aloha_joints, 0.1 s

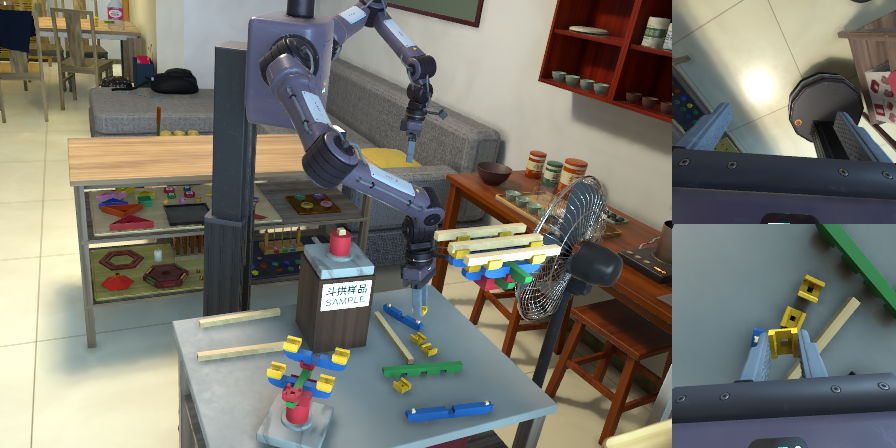R joints 46 51 -78 86 -57 -35 -47, 471 -304 87, 17 -14 -98, -35 -93 7, 27. L joints -45 120 25 118 -59 7 138, 399 332 289, 0 0 -100, 0 -100 0, 110. Torso joints 899. Base. Camera 357 -1580 854, -8 91 -41, 99 14 10
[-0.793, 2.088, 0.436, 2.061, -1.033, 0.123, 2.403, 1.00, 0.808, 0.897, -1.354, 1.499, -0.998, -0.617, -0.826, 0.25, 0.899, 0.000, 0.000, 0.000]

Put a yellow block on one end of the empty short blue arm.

[-0.794, 2.089, 0.436, 2.060, -1.033, 0.123, 2.403, 1.00, 0.763, 0.876, -1.328, 1.615, -1.067, -0.692, -0.613, 0.00, 0.899, 0.000, 0.000, 0.000]
